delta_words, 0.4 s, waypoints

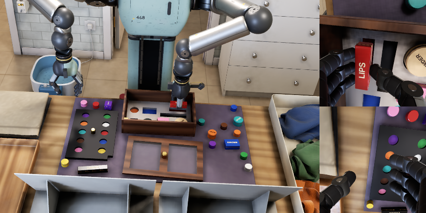R -300 1137 1405, 1 100 0, 98 -1 18, 50, tips 0 -35 145, 23 33 146, 0 33 146, -23 33 146. L 149 1248 1472, 0 99 14, -1 14 -99, 17, tips 0 3 142, 23 -31 147, 0 -31 147, -23 -31 147. Base. Camera 1314, 4 65 76, 100 -6 0

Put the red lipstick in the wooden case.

R right 0 open 1t500500500i500500500m500500500r500500500 L down 15 tipnear 1 close 15t500493497i500505499m500505499r500505499 B500500500
